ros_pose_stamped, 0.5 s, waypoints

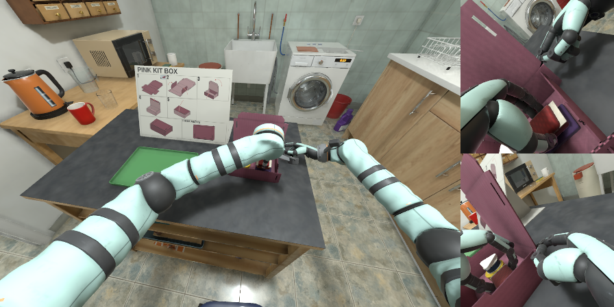R 612 -174 45, -34 88 -34, 94 30 -16, 0, tips 28 66 79, 24 92 102, 4 33 54. L 598 -104 37, 0 0 -100, -99 17 0, 32, tips 12 -18 104, 17 -62 105, 3 -63 105. Base. Head 2 31. Camera 210 2 470, 70 4 -71, 4 -100 -1
right_pose: {position: {x: 0.6123, y: -0.1739, z: 0.0448}, orientation: {x: -0.519, y: -0.634, z: -0.282, w: 0.499}}
right_gripper: {position: 0.0000}
right_thumb: {thumb_x: 0.0275, thumb_y: 0.0659, thumb_z: 0.0795}
right_index: {index_x: 0.0241, index_y: 0.0920, index_z: 0.1018}
right_middle: {middle_x: 0.0044, middle_y: 0.0333, middle_z: 0.0543}
left_pose: {position: {x: 0.5977, y: -0.1042, z: 0.0368}, orientation: {x: -0.645, y: 0.765, z: 0.002, w: 0.001}}
left_gripper: {position: 0.0320}
left_thumb: {thumb_x: 0.0120, thumb_y: -0.0179, thumb_z: 0.1042}
left_index: {index_x: 0.0175, index_y: -0.0622, index_z: 0.1053}
left_middle: {middle_x: 0.0029, middle_y: -0.0629, middle_z: 0.1054}
base: {forward: 0.0000, left: 0.0000, turn_left: 0.000}
head: {pan: 0.041, tilt: 0.548}

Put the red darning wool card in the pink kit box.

right_pose: {position: {x: 0.6144, y: -0.1759, z: 0.0448}, orientation: {x: -0.498, y: -0.649, z: -0.266, w: 0.510}}
right_thumb: {thumb_x: 0.0276, thumb_y: 0.0650, thumb_z: 0.0798}
right_index: {index_x: 0.0241, index_y: 0.0922, index_z: 0.1016}
right_middle: {middle_x: 0.0042, middle_y: 0.0333, middle_z: 0.0548}
left_pose: {position: {x: 0.5977, y: -0.1042, z: 0.0488}, orientation: {x: -0.645, y: 0.765, z: 0.002, w: 0.001}}
left_gripper: {position: 0.0405}
left_thumb: {thumb_x: 0.0119, thumb_y: -0.0131, thumb_z: 0.1043}
left_index: {index_x: 0.0175, index_y: -0.0660, index_z: 0.1052}
left_middle: {middle_x: 0.0029, middle_y: -0.0665, middle_z: 0.1053}
